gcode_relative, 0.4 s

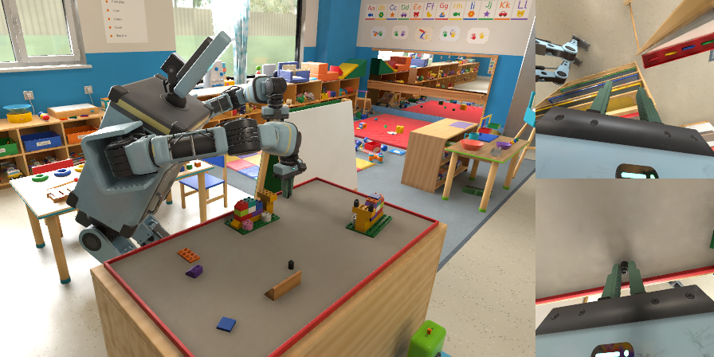R 508 74 25, 0 0 -100, -62 -79 0, 14. L 421 372 166, 0 0 -100, 93 38 0, 42. Base. Camera 595 -1167 598, -12 92 -38, 99 14 2

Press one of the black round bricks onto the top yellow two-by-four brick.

T1 G91 G1 X-8.7 Y-37.0 Z59.7 A0.0 B0.0 C0.0 S0.4
